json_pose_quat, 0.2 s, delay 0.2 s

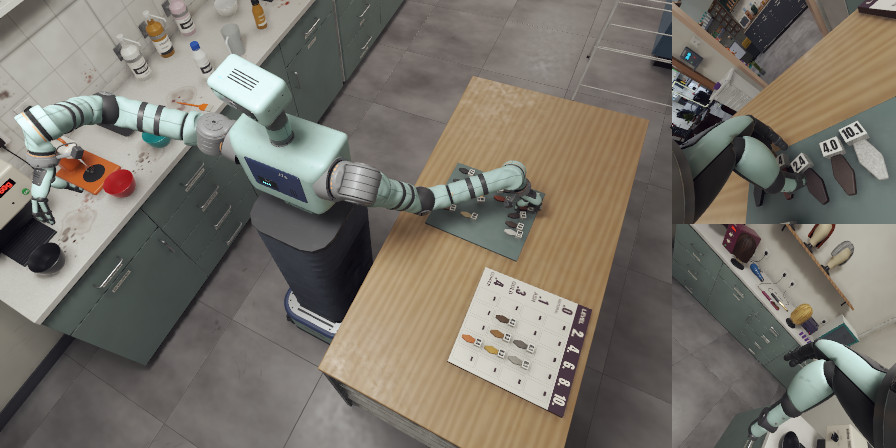R 440 -345 1429, 0 0 -100, 100 0 0, 81, tips 13 -10 103, 18 89 104, 3 90 105. L -346 667 928, 2 -5 -100, 35 -94 6, 24, tips 13 -14 105, 12 -65 105, 5 -36 62. Base. Camera 553 593 2213, -39 -33 -86, -48 87 -12
{"right": {"position": [0.440, -0.345, 1.429], "rotation": [0.000, -0.707, -0.707, -0.001], "gripper": 0.081, "thumb": [0.013, -0.010, 0.103], "index": [0.018, 0.089, 0.104], "middle": [0.003, 0.090, 0.105]}, "left": {"position": [-0.346, 0.667, 0.928], "rotation": [0.028, 0.984, 0.177, 0.006], "gripper": 0.024, "thumb": [0.013, -0.014, 0.105], "index": [0.012, -0.065, 0.105], "middle": [0.005, -0.036, 0.062]}, "base": [0.000, 0.000, 0.000]}

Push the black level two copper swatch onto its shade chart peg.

{"right": {"position": [0.439, -0.345, 1.429]}, "left": {"position": [-0.345, 0.668, 0.909], "rotation": [0.024, 0.983, 0.182, 0.004], "gripper": 0.014, "thumb": [0.013, -0.021, 0.105], "index": [0.012, -0.057, 0.105]}}
